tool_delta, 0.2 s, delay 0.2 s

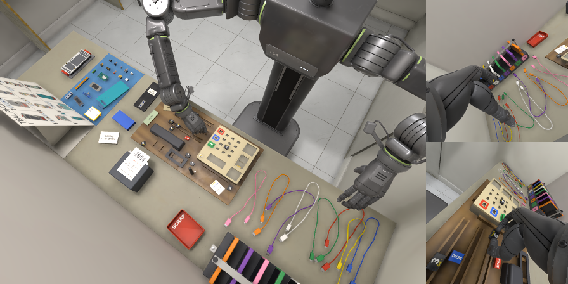R -85 856 388, -1 100 0, 74 1 -67, 9, tips 15 24 91, 15 53 92, 6 37 55, -8 34 50, -18 33 45. L 346 608 106, 0 100 0, 58 0 81, 81, tips 13 10 103, 18 -89 104, 3 -90 105, -11 -90 102, -24 -88 86. Base. Camera 1738, -3 93 36, 100 3 0

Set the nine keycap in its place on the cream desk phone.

R534596492500501487491t500504498i501496498m500500499r500501499l500501499 L499500500500500500500 B500500500
